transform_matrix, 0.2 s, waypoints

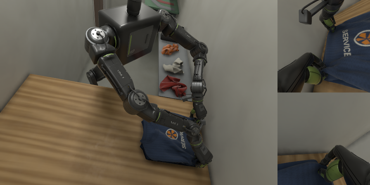R 720 -59 69, 22 -1 -97, 97 0 22, 3, tips 16 29 124, 21 47 125, 7 48 126, -13 47 122, -27 49 109. L 554 110 68, 0 1 -100, -98 22 0, 0, tips 15 -43 123, 21 -58 126, 4 -57 126, -12 -50 122, -28 -53 109. Base. Camera 538 -513 827, -35 51 -79, 67 72 17
right matrix: -0.003 0.975 0.223 0.720 1.000 0.005 -0.010 -0.059 -0.010 0.222 -0.975 0.069; gripper: 0.003; thumb: 0.016 0.029 0.124; index: 0.021 0.047 0.125; middle: 0.007 0.048 0.126; ring: -0.013 0.047 0.122; little: -0.027 0.049 0.109
left matrix: -0.216 -0.976 -0.001 0.554 -0.976 0.216 0.005 0.110 -0.005 0.002 -1.000 0.068; gripper: 0.000; thumb: 0.015 -0.043 0.123; index: 0.021 -0.058 0.126; middle: 0.004 -0.057 0.126; ring: -0.012 -0.050 0.122; little: -0.028 -0.053 0.109
base: 0.000 0.000 0.000

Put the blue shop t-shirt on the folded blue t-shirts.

right matrix: -0.003 0.974 0.225 0.721 1.000 0.005 -0.009 -0.057 -0.010 0.225 -0.974 0.065; gripper: 0.000; thumb: 0.020 0.064 0.109; index: 0.019 0.029 0.115; middle: 0.005 0.039 0.120; ring: -0.012 0.048 0.122; little: -0.028 0.050 0.109
left matrix: -0.213 -0.977 -0.001 0.555 -0.977 0.213 0.006 0.111 -0.006 0.002 -1.000 0.064; thumb: 0.020 -0.074 0.106; index: 0.020 -0.039 0.118; middle: 0.005 -0.046 0.121; ring: -0.012 -0.050 0.121; little: -0.028 -0.054 0.109
base: 0.000 0.000 0.001
